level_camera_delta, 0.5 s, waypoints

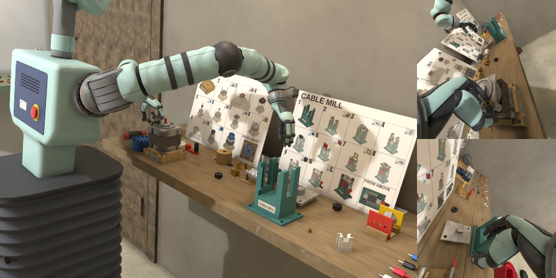R 258 436 1342, 0 100 0, 24 0 -97, 42, tips 13 12 104, 17 66 105, 3 66 105. L -174 486 1603, 0 100 -1, -97 0 24, 5, tips 15 -27 91, 15 -51 92, 5 -37 63. Base. Camera 612, 2 32 95, 100 -6 0

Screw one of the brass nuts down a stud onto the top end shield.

R500500500500500500499t500500500i500500500m500501500 L500500500500500500495t501492496i502512495m500500497 B500500500
